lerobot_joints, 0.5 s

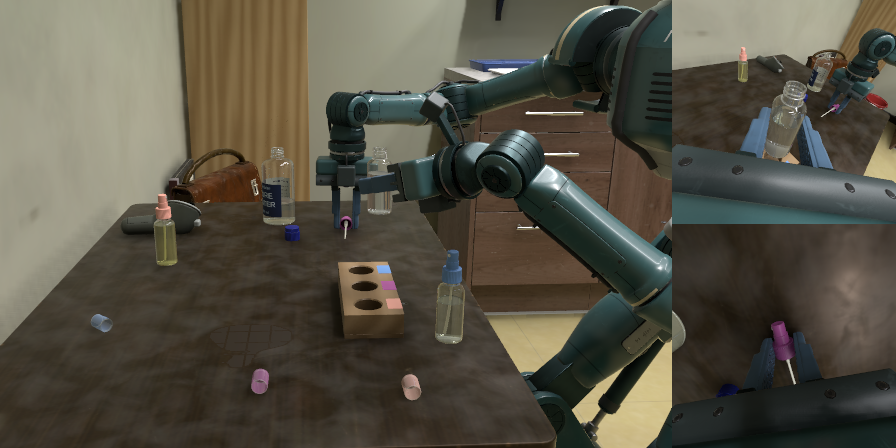R joints 55 53 -56 92 70 -94 -43, 486 -322 746, 1 1 -100, -96 26 -1, 23. L joints 29 19 -24 110 -118 57 -23, 521 11 898, 49 -83 -27, -86 -51 0, 32. Torso joints 265. Base. Camera 773 872 1111, -21 -93 -29, -98 22 0
{"right_j1.pos": 54.7, "right_j2.pos": 53.0, "right_j3.pos": -55.9, "right_j4.pos": 92.2, "right_j5.pos": 69.7, "right_j6.pos": -94.3, "right_j7.pos": -42.6, "right_grip.pos": 21, "left_j1.pos": 29.0, "left_j2.pos": 19.0, "left_j3.pos": -24.1, "left_j4.pos": 110.2, "left_j5.pos": -118.1, "left_j6.pos": 56.6, "left_j7.pos": -22.8, "left_grip.pos": 29, "t1.pos": 265.1, "forward.pos": 0.0, "left.pos": 0.0, "turn_left.pos": 0.0}

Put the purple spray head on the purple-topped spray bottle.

{"right_j1.pos": 59.5, "right_j2.pos": 53.9, "right_j3.pos": -55.6, "right_j4.pos": 102.9, "right_j5.pos": 66.8, "right_j6.pos": -98.1, "right_j7.pos": -46.0, "right_grip.pos": 17, "left_j1.pos": 17.6, "left_j2.pos": 13.3, "left_j3.pos": -23.3, "left_j4.pos": 119.1, "left_j5.pos": -130.5, "left_j6.pos": 55.0, "left_j7.pos": -2.9, "left_grip.pos": 20, "t1.pos": 265.1, "forward.pos": 0.1, "left.pos": 0.2, "turn_left.pos": 0.0}
